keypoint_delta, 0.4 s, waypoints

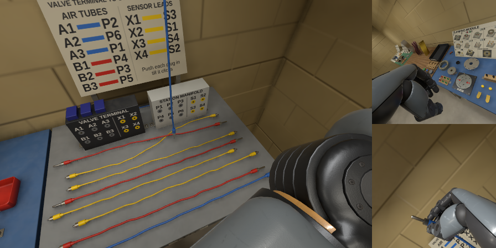R -46 -100 448, -99 7 15, 15 5 99, 6, tips 15 35 124, 24 56 126, 6 59 125, -14 43 56. L -542 106 -217, -1 100 0, 99 1 -14, 22, tips 16 -28 124, 25 -66 124, 6 -66 124, -13 -40 66. Base. Head -35 48. Camera 615, 0 74 67, 100 0 0

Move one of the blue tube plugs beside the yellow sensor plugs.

R549508522500497492496497480t504527489i499484494m500488494r500499500 L500500500505500499496500500t500500500i500500500m500500500r500500499 B500500500
